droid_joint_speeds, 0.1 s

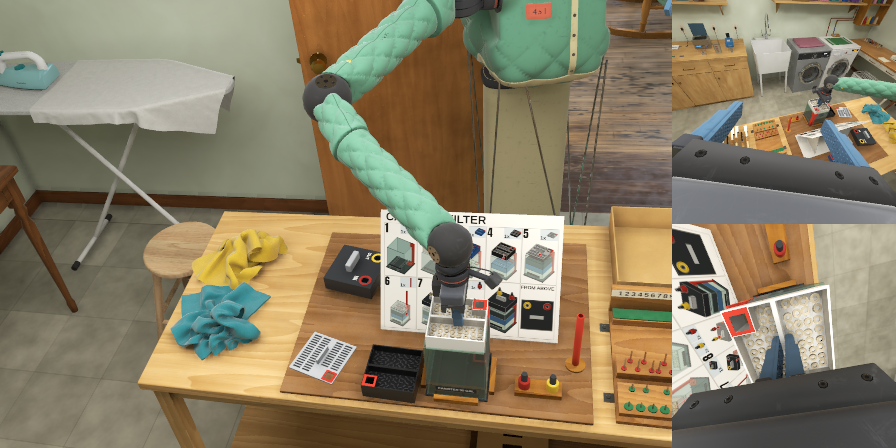R joints 84 47 -96 77 -91 75 -45, 924 -390 202, 4 4 -100, 97 -26 2, 6. L joints 66 39 -26 133 -119 90 26, 666 132 705, 75 -51 -43, -61 -78 -14, 110. Torso joints 813. Base. Camera 1973 -524 1394, -76 -6 -64, 3 99 -14

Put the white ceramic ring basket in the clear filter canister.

[-0.04, 0.00, 0.02, -0.05, 0.04, -0.03, -0.06, 1.00, 0.00, 0.00, 0.00, 0.00, 0.00, 0.00, 0.00, 0.00, 0.000, 0.000, 0.000, 0.00]
